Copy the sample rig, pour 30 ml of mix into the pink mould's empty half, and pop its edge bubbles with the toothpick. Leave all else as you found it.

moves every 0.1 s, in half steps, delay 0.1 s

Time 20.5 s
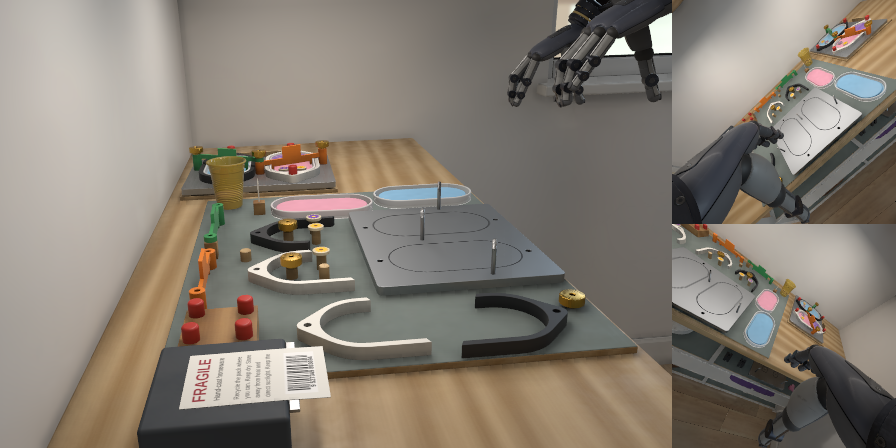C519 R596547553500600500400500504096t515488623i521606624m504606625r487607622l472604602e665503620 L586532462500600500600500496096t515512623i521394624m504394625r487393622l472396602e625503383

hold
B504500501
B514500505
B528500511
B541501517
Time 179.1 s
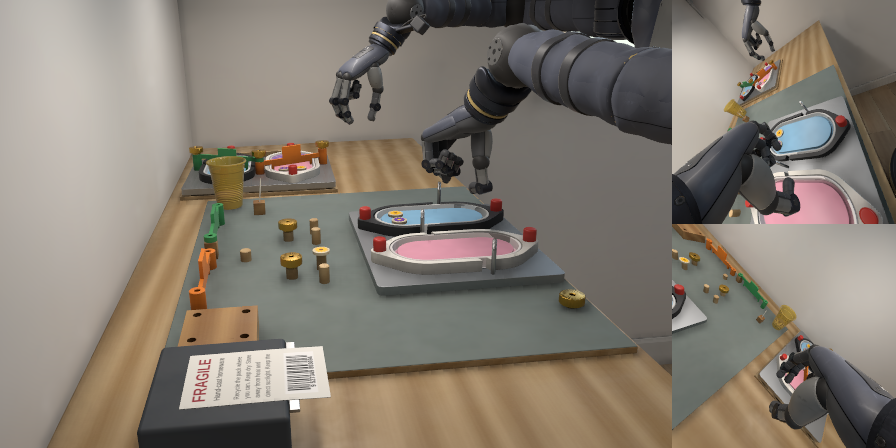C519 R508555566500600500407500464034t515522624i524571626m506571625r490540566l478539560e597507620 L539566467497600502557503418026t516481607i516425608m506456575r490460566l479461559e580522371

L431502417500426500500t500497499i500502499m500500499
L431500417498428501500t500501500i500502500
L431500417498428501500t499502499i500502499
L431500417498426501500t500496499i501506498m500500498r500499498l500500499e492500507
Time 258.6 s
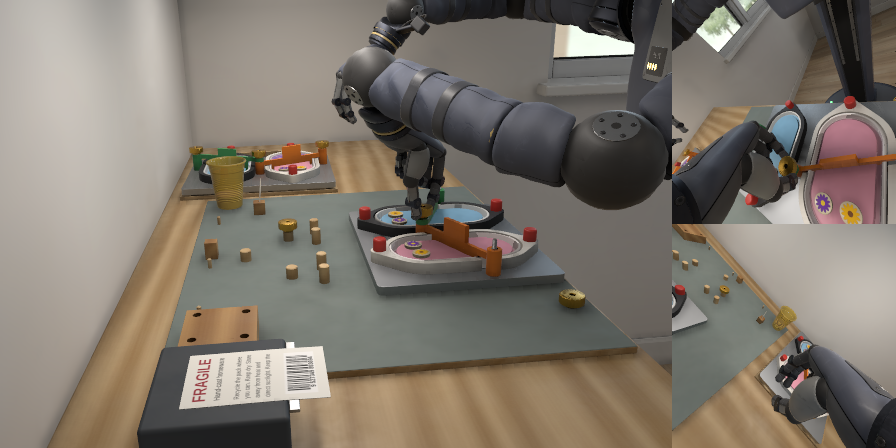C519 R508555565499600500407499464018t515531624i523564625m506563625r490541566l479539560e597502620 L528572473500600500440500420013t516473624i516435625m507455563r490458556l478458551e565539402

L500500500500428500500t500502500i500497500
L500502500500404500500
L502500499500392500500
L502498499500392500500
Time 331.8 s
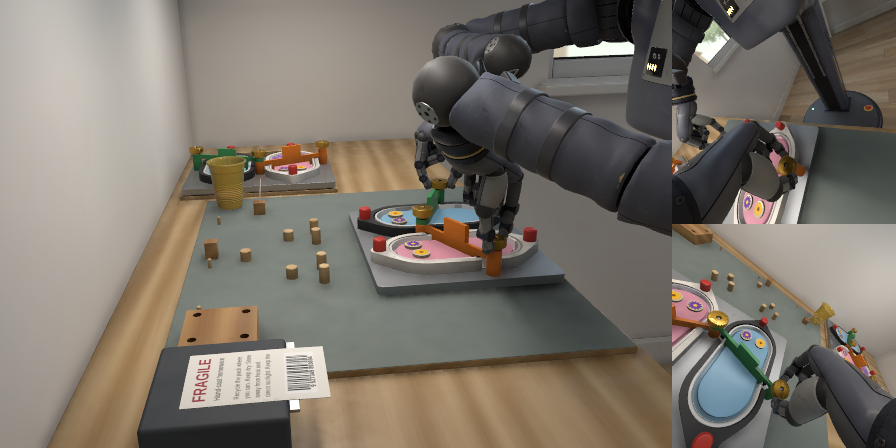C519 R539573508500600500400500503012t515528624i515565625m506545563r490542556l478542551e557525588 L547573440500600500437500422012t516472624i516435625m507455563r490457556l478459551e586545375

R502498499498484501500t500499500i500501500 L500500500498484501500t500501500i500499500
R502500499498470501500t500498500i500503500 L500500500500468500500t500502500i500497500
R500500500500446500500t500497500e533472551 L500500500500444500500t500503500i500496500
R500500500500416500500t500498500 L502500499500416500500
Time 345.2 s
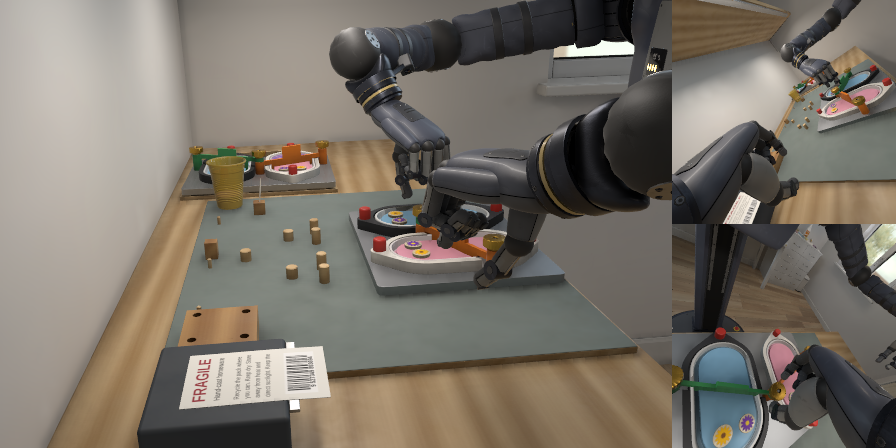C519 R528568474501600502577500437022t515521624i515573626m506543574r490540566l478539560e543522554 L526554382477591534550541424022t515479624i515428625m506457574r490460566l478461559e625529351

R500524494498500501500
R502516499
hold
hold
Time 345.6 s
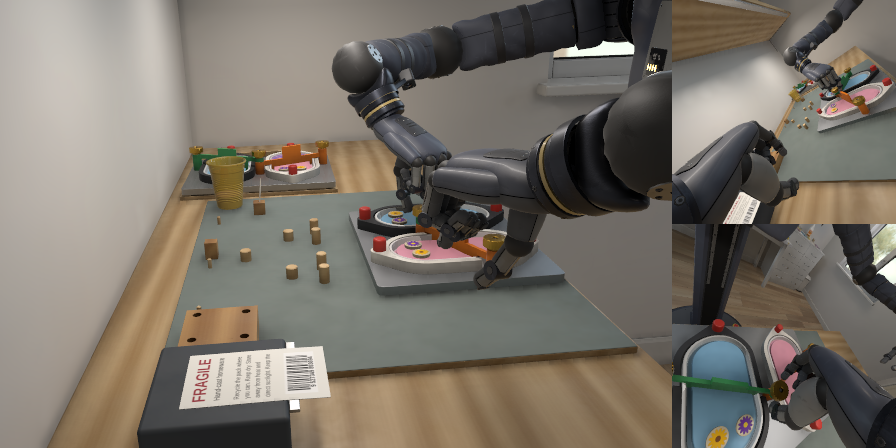C519 R528573472500600500578500437022t515521624i515573626m506543574r490540566l478539560e543525553 L526554382477591534550541424022t515479624i515428625m506457574r490460566l478461559e625529351

Rt500504500i500495500
hold
Rt500504500i500494500
Rt500504500i500494500
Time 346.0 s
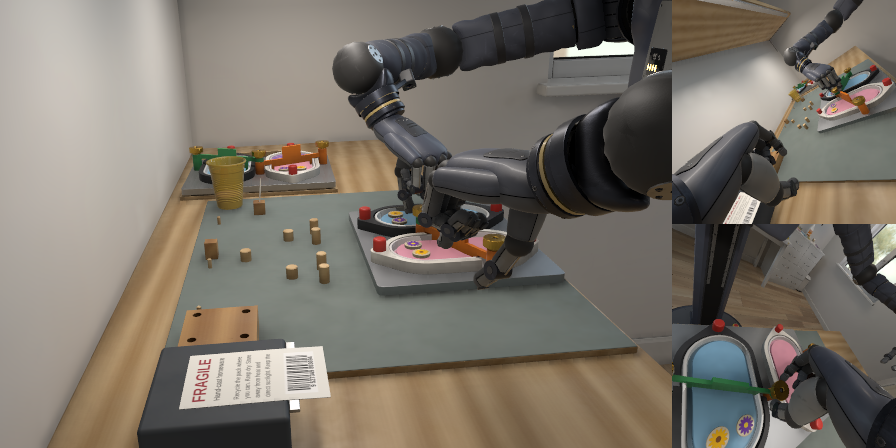C519 R528573472500600500578500437016t515525624i515568626m506543574r490540566l478539560e543525553 L526554382477591534550541424022t515479624i515428625m506457574r490460566l478461559e625529351

Ri500494500
Rt500499500i500498500
Rt500504499i500494498r500500499
Rt501510498i501490497m500500497r500500497l500500497 L500500500
Rt501514497i502487496l501500497
R498500501t501513497m500500497r500500497
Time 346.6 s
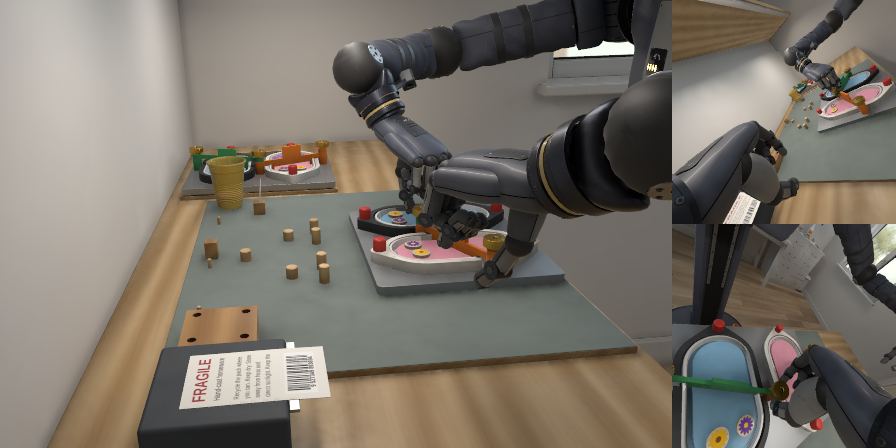C519 R528573472500600500578500437013t515526624i515564625m506543572r490540564l478539558e543525553 L526554382477591534550541424022t515479624i515428625m506457574r490460566l478461559e625529351

Rt501513497i502486496m500500497r500500497l501501498
Rm500500497l501500498
Rm500500497r500500497l500500498
Rm500500497l500500498
Rm500500497r500501497l500500498
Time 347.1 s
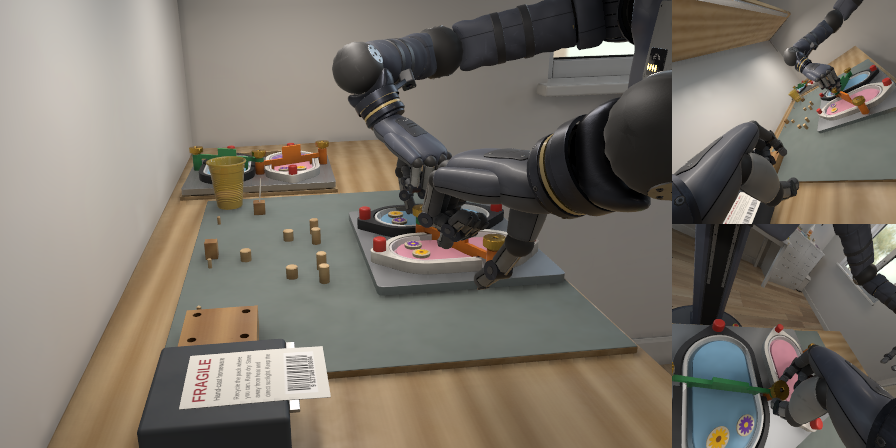C519 R528573472500600500578500438012t515527624i515564625m506544568r490540561l479540555e543525553 L526554382477591534550541424022t515479624i515428625m506457574r490460566l478461559e625529351

hold
Rm500500497r500501498l500501498
R500500500500512500500e500492513
R500500500500536500500
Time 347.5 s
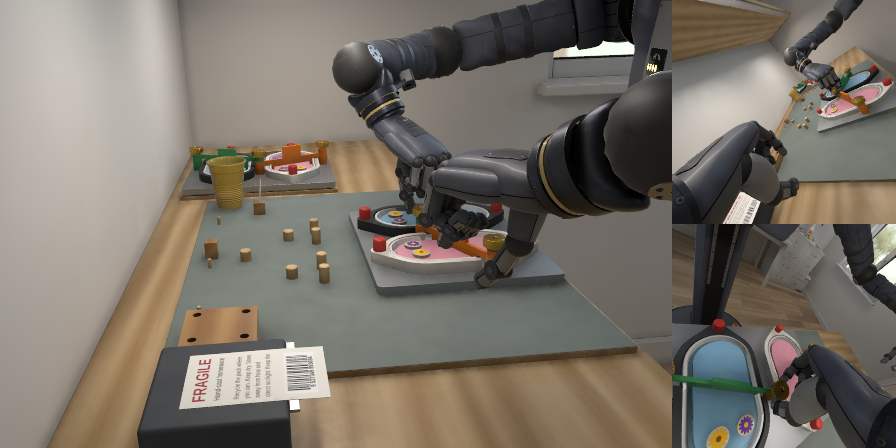C519 R528573472500600500578500437012t515527624i515564625m507544564r490541558l479540552e543525553 L526554382477591534550541424022t515479624i515428625m506457574r490460566l478461559e625529351

R498500501500562500500t502513497m500501499r500501499l500501499
R498500501500586500500
R498500501498596501500
R498500501498592501500m500501500r499501499e517478562
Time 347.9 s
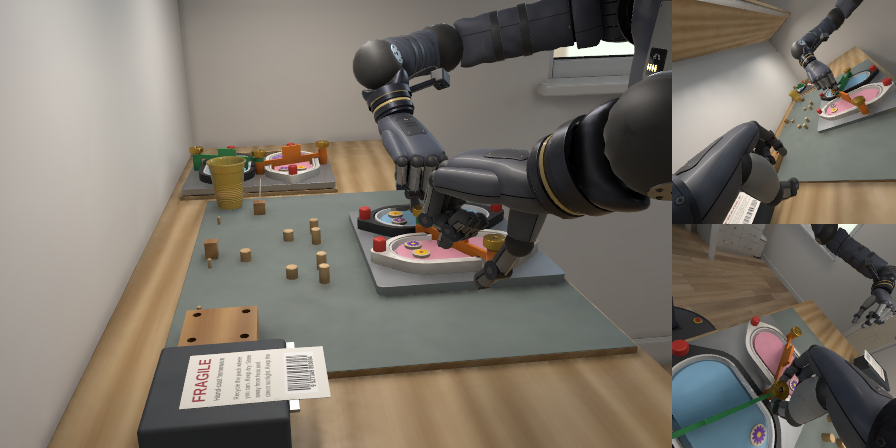C519 R528573472500600501537501407012t515527624i515564626m507544563r490542557l478542551e545524564 L526554382477591534550541424022t515479624i515428625m506457574r490460566l478461559e625529351

R498500501498584501500
R500500500500580500500e509490529
R501500502500580500500
R501500502499580498500
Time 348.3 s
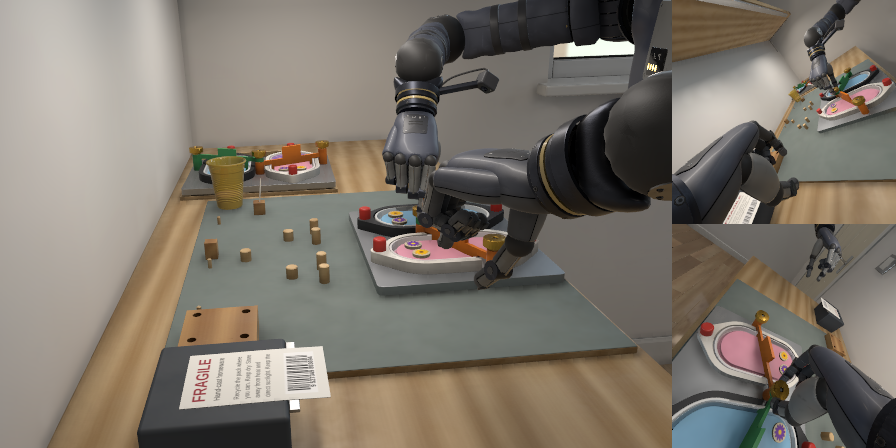C519 R528573472499600501476501403013t515527624i515564626m507545563r490543556l478542551e548520573 L526554382477591534550541424022t515479624i515428625m506457574r490460566l478461559e625529351

R500500500500586500500
R500500500500594500500
R500500500500600500500
R500500500500608500500
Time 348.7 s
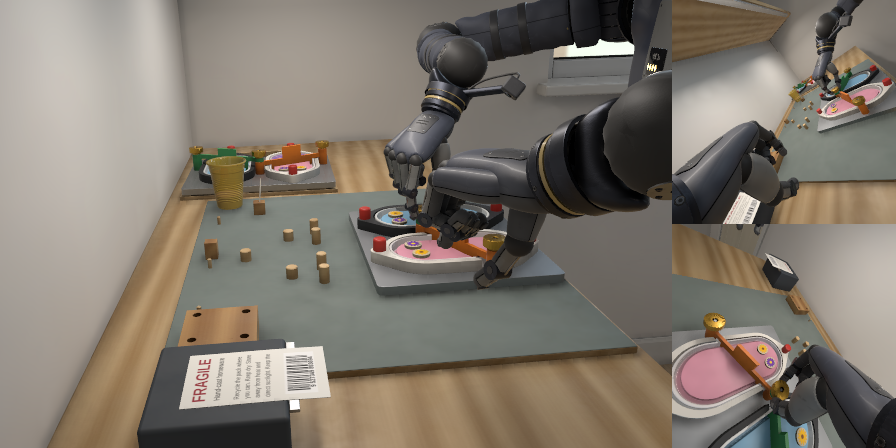C519 R528573472500600500422500438013t515527624i515565626m507545563r490543556l478542551e548524571 L526554382477591534550541424022t515479624i515428625m506457574r490460566l478461559e625529351

R500500500501600502500
R500500500501578502500e488516425
R500500500501550502500
R500500500503524500500
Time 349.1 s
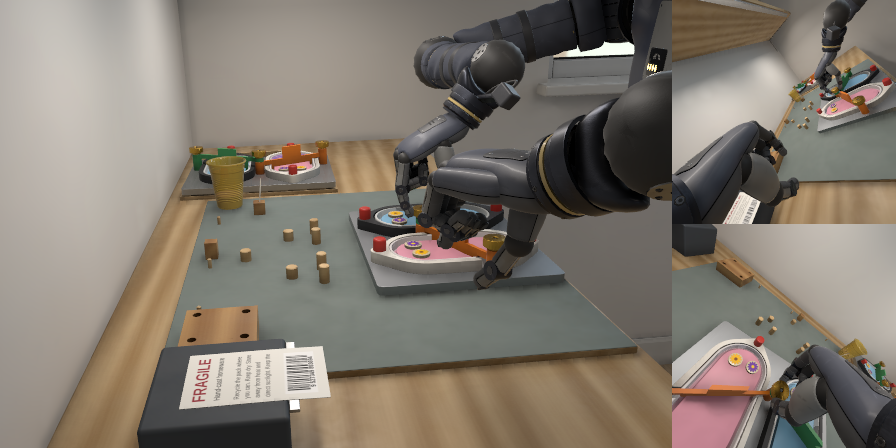C519 R528573472499600499400499497013t515527624i515564626m507545563r490543556l478542551e545529555 L526554382477591534550541424022t515479624i515428625m506457574r490460566l478461559e625529351

hold
hold
R501500502500496500500t501510497i501490497
R500500500500490500500t500503499i500497499
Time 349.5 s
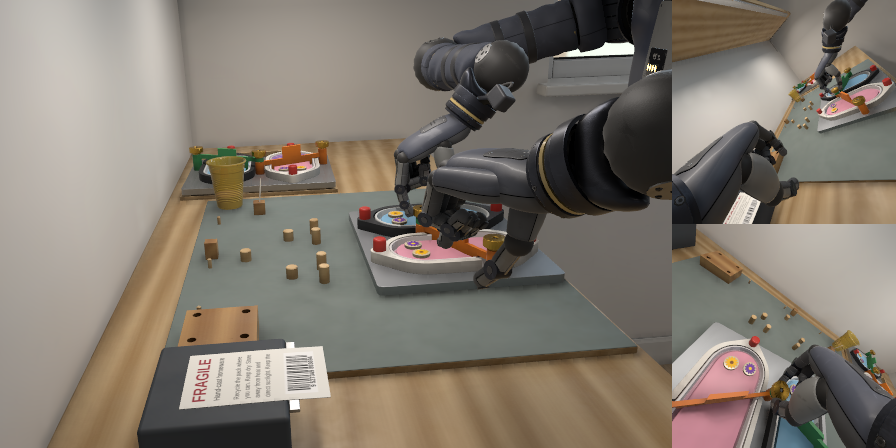C519 R528573472499600500400499503013t515527624i515564626m507545563r490543556l478542551e544530552 L526554382477591534550541424022t515479624i515428625m506457574r490460566l478461559e625529351

R500500500500476500500t500499500i500501500
R500500500502456499500t500498500i500502500
R501500502502426499500t500497500i500503500e509480566
R501500502500404500500t500496500i500504500
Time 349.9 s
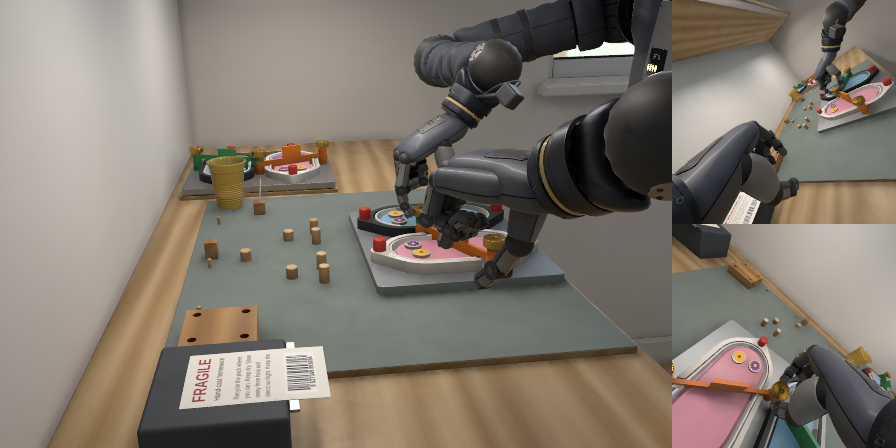C519 R528573472500600501403500478016t515525624i515566626m507545563r490543556l478542551e545529557 L526554382477591534550541424022t515479624i515428625m506457574r490460566l478461559e625529351

R501500502499398498500t500498500i500504500m500499502r500499501l500499501e517470578
R501500502499400498500m500499505r501497503l500500503e512458556
R500498500499406498500t500501500m500500506r500498506l500499503
R500498500499414498500m500500506l501498506
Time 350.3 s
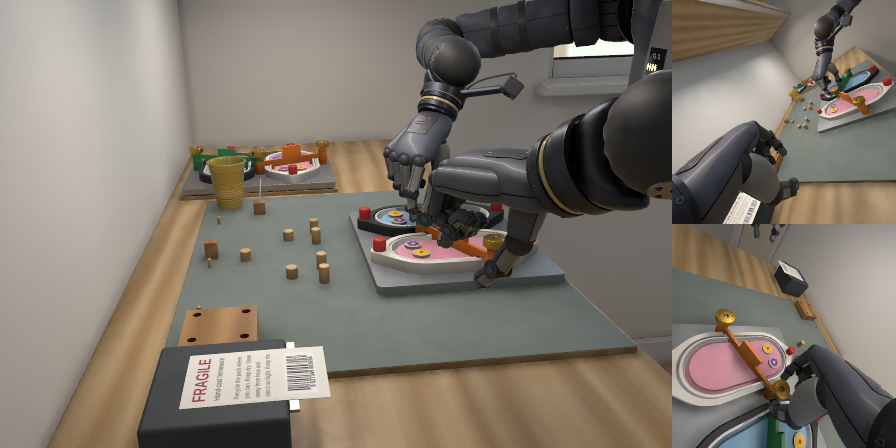C519 R528573472500600501450501413020t515522624i515571626m507544567r490540559l478541553e548520573 L526554382477591534550541424022t515479624i515428625m506457574r490460566l478461559e625529351

R500500500499420498500m500499505r500500503
R497498500497420500500m500499504r500500502l500500503
R499498498498420501500m500499503r500500502l500500502
R502500499500416500500t500505500i500494500m500500502r500500504e493534464
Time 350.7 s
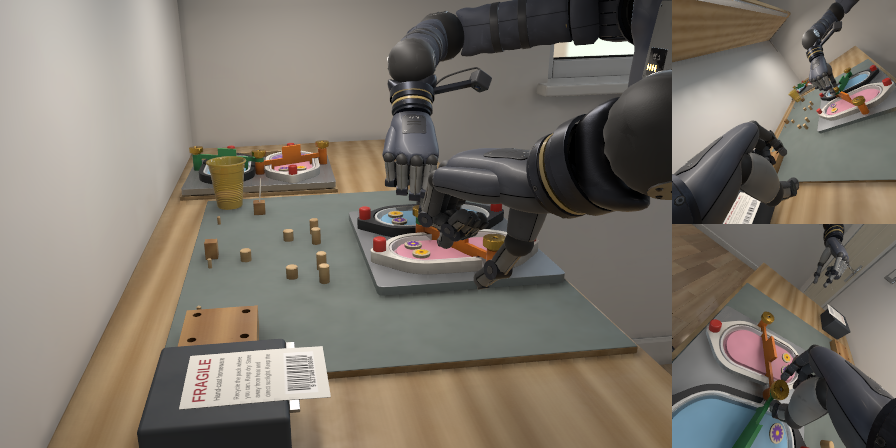C519 R528573472500600500500500400019t515523624i515571626m507543572r490540563l478540558e548519573 L526554382477591534550541424022t515479624i515428625m506457574r490460566l478461559e625529351

R502500499500408500500r500500503
R501502502500402500500i500494500l501500501
R500500500500414500500t500499500i500498500
R502500499500438500500t500505499i501493498r500500499l501500500
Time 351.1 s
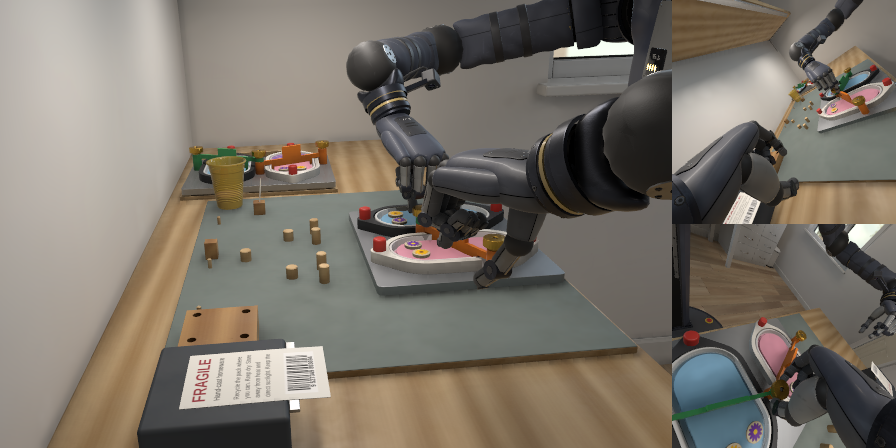C519 R528573472500600500562500421014t515526625i515567626m507543574r490540566l479539559e545524562 L526554382477591534550541424022t515479624i515428625m506457574r490460566l478461559e625529351

R500498500500488500500t500510498i501489497m500500497r500500497l500500497
R500498503501536502500t500507498i501494498
R500500503501574502500i501496499m500500497r500500497e514494565
R498500501500594500500t501507498i501494498m500500497r500500497l501501498
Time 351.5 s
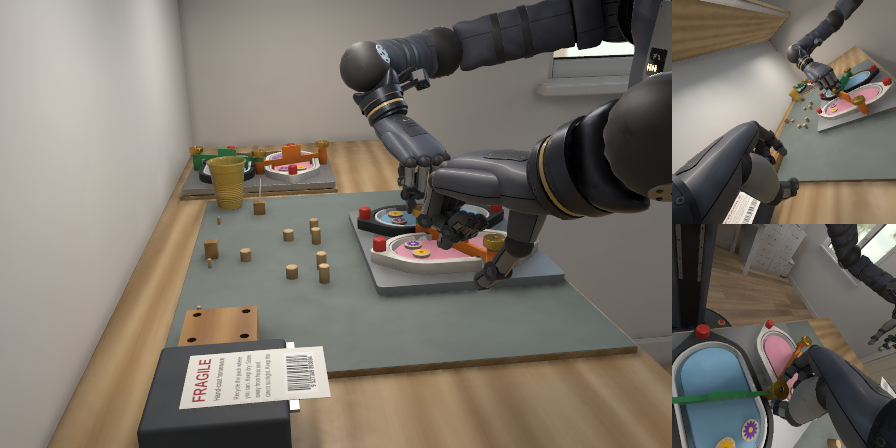C519 R528573472499600501560501420013t514527624i515565625m507543571r490540563l479539557e544525558 L526554382477591534550541424022t515479624i515428625m506457574r490460566l478461559e625529351

R500498500497596500500t502508498i501492498m500500497l501501498
R500498500498590501500t502509498i501490497m500500497r500500497l501501498
R500498500498584501500t502511498i501489497m500500497l500500498
R501500502500582500500m500500497r500501497l500500498
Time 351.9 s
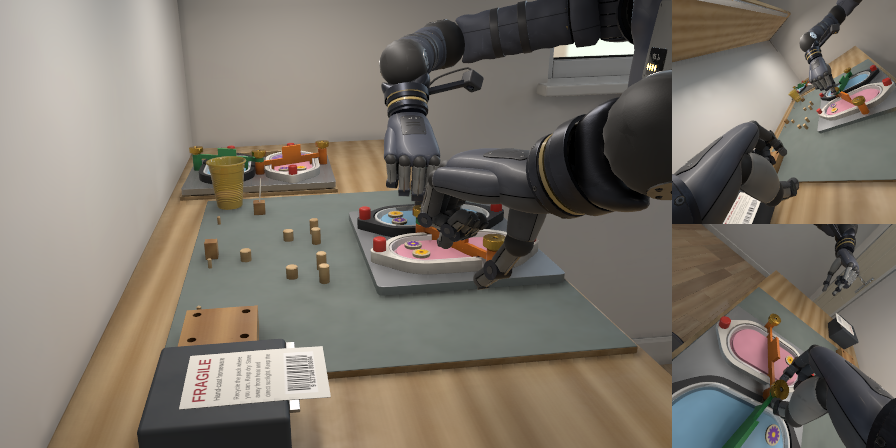C519 R528573472499600501496501400012t515527624i515565625m507543567r490540560l479540555e548522571 L526554382477591534550541424022t515479624i515428625m506457574r490460566l478461559e625529351

R501500502500584500500t501510498m500500497l500500498
R500500500500586500500t501507498i501492498m500501498r500501498l500501498
R500500500498592501500t502508498i502490498m500501498r500501498
R500500500498600501500t502510497i502489497l500501499
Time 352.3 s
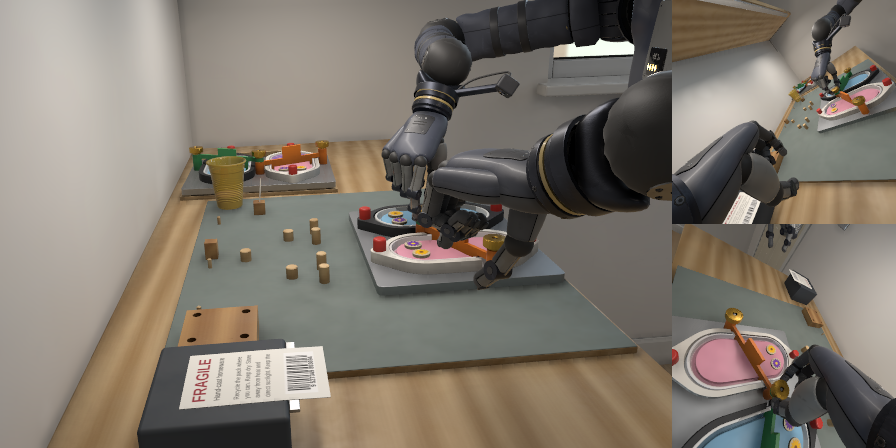C519 R528573473500600501439500421012t515527624i515565625m507544564r490541557l478541552e548522573 L526554382477591534550541424022t515479624i515428625m506457574r490460566l478461559e625529351

R500500500500606500500t502512497i502488497r500501499
R502498499500604500500r499502499
R502498499500586500500
R502500499500560500500t503512497
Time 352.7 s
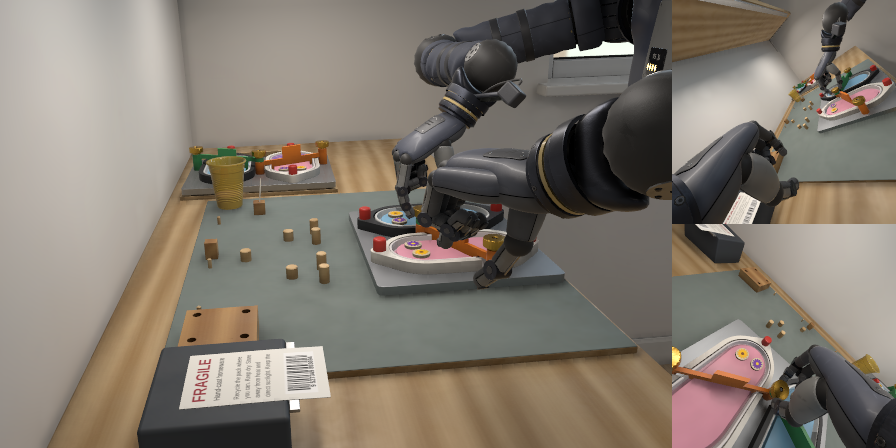C519 R528573473499600499401499483012t514527624i516565625m507545563r490543556l478542551e546529560 L526554382477591534550541424022t515479624i515428625m506457574r490460566l478461559e625529351

R500498500503530500500
R500498500503510500500
hold
hold
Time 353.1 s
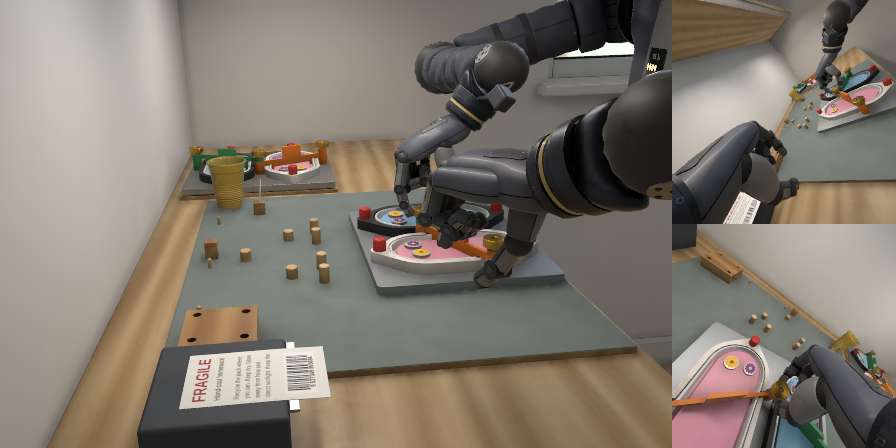C519 R528573473499600500400499503012t513527624i516565625m507544563r490543556l478542551e545531552 L526554382477591534550541424022t515479624i515428625m506457574r490460566l478461559e625529351

R500498500500496500500t503508498i500492498
R500498500500490500500t501502500i500498500
R500500500502476499500t500499500i500501500e498486523
R500500500502458499500t500498500i501502500
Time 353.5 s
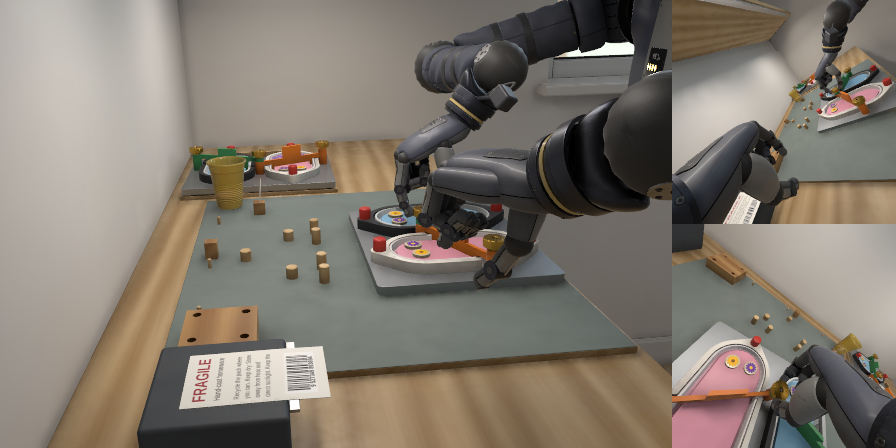C519 R528573472499600500400499497014t514526624i515566626m507544563r490543556l478542551e545531553 L526554382477591534550541424022t515479624i515428625m506457574r490460566l478461559e625529351

R500500500500428500500t500497500i501503500
R501500502499404498500i500503500
R501500502499396498500e517470578
R501500502500398500500m500499504r500499502l500499501e511454559
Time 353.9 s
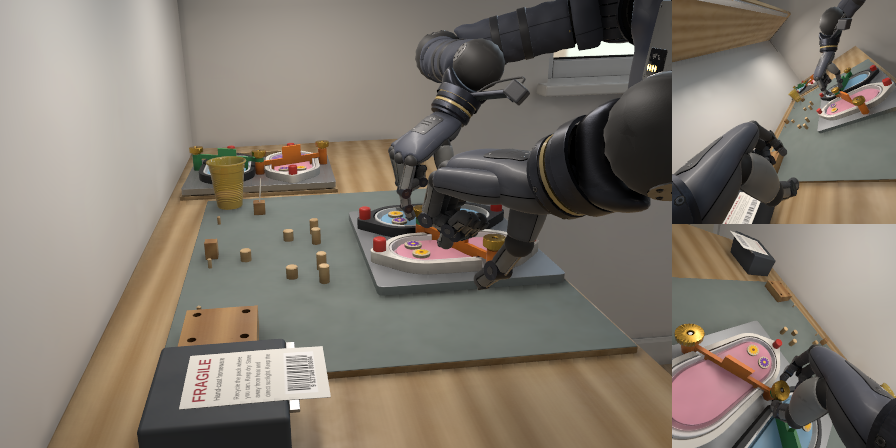C519 R528573472500600501417500443018t513523624i516569625m507544563r490543556l478542551e547527565 L526554382477591534550541424022t515479624i515428625m506457574r490460566l478461559e625529351

R500500500500406500500t501500500i500501500m500499507r500498506l500500503
R500500500499416498500m500499507r500499504l500499504
R500498500499420498500t501500500m499500506r501497504
R498498501499420498500m499500504r501498504l501497504
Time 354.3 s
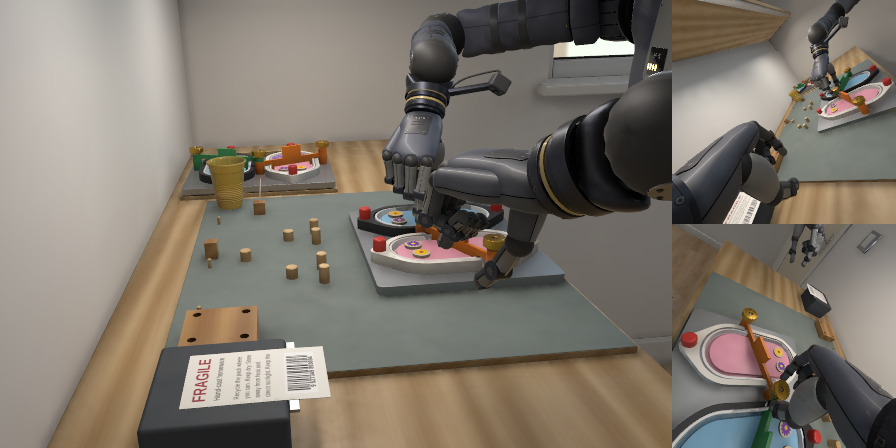C519 R528573472499600501471501404018t514523624i516570625m507543570r490541561l478541555e548520574 L526554382477591534550541424022t515479624i515428625m506457574r490460566l478461559e625529351

R499498498499420498500i499500500l501498503
R502500499500418500500t500505500i499495500m500500502r500501504l501499504
R502502499500408500500
R500500500500400500500i500494500
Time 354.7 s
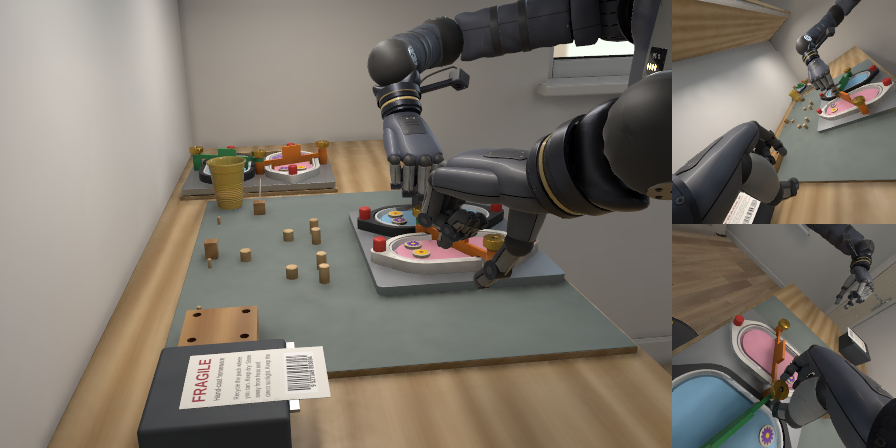C519 R528573472499600501530501405015t515526624i515568626m506543574r491540565l479539559e547521569 L526554382477591534550541424022t515479624i515428625m506457574r490460566l478461559e625529351

R500498500500414500500t500499500i500494500
R503500500500440500500t500504499i501494498r500500499l500500499
R501500502500488500500t501509498i502490497m500500498r500500497l500500498
R500500503500534500500t501512497i502489496m500500497l501500497
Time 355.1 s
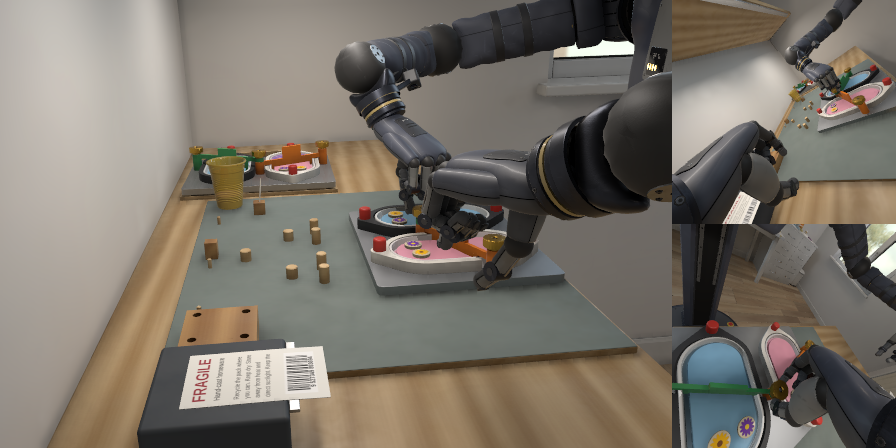C519 R528573472500600500575500433013t515526624i515565626m506543574r491540566l479539559e543524555 L526554382477591534550541424022t515479624i515428625m506457574r490460566l478461559e625529351

R500500503500574500500t501512497m500500497r500500497
R500500503500596500500t503513497i501488497m500500497r500500497l501501497e518486579
R498500501498596501500m500500497
R500498500498586501500t505513497m500500497r499500497l500500498
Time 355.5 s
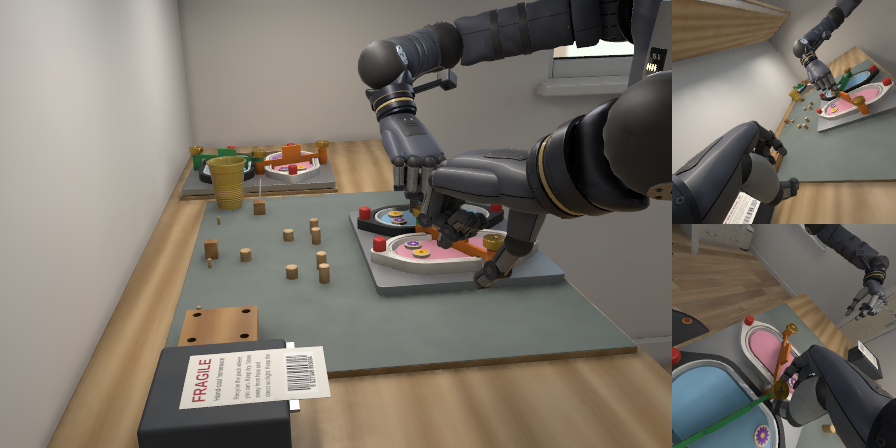C519 R528573472500600501528501404012t512528624i515566625m506543570r491540562l479539556e546523566 L526554382477591534550541424022t515479624i515428625m506457574r490460566l478461559e625529351

R503500500498582501500i502487496m500500497r499500497l500500498
R504500502500580500500e508498522
R506500500500580500500t508512497m500500497r500501497l500501498
R506500500500584500500
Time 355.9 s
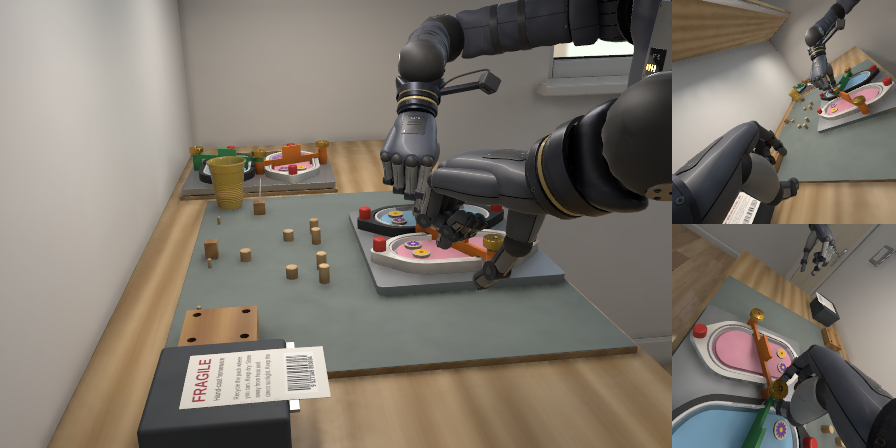C519 R527573473500600501469501405010t510529623i516564625m506543567r490540559l479540553e548520574 L526554382477591534550541424022t515479624i515428625m506457574r490460566l478461559e624529351

R504500499498592501500t510512498m500500497l500501498
R502498499498598501500
R500500500498604501500m500501498r500501499l500501499
R498500501500606503500e482524415
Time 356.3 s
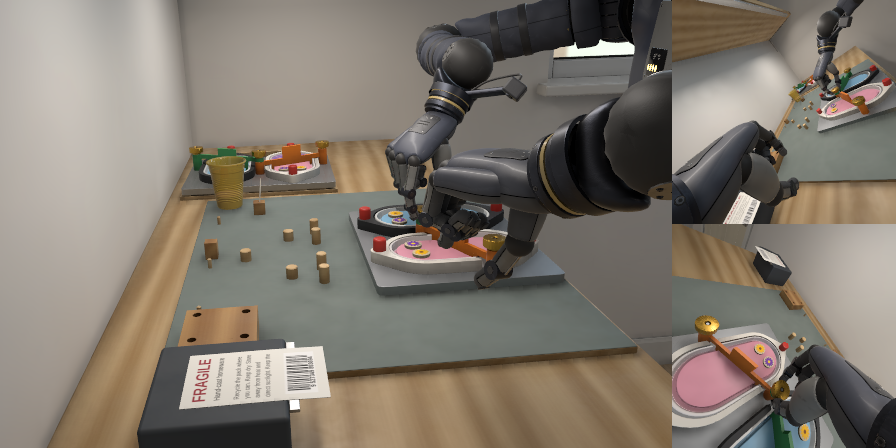C519 R528573472500600500416500445011t512528624i516565625m506543563r490541557l478541551e547524569 L526554382477591534550541424022t515479624i515428625m506457574r490460566l478461559e625529351

R500498500500592503500
R503498497498566501500t510513496i501489497m500501500r499502499
R503498495500536500500
hold
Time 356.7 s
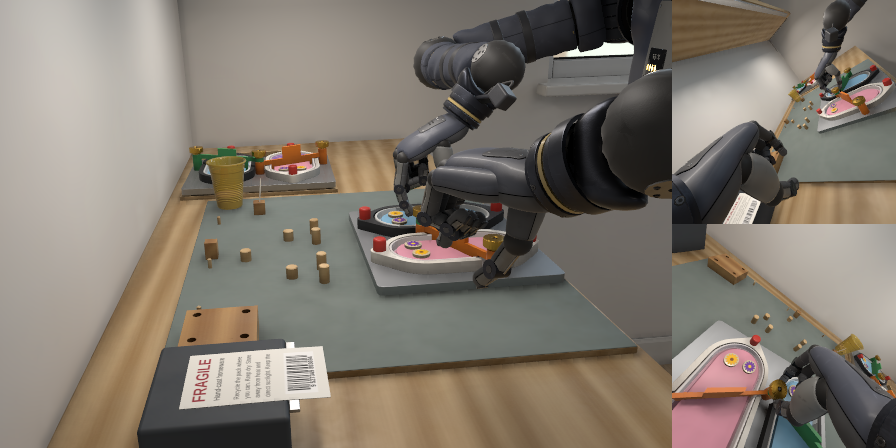C519 R528573473500600499400500501012t511528624i516564625m506545563r490543556l478541551e545529555 L526554382477591534550541424022t515479624i515428625m506457574r490460566l478461559e624529351

hold
R500500497
Rt505510498i501492498
R502500496500496500500t501503499i500497499
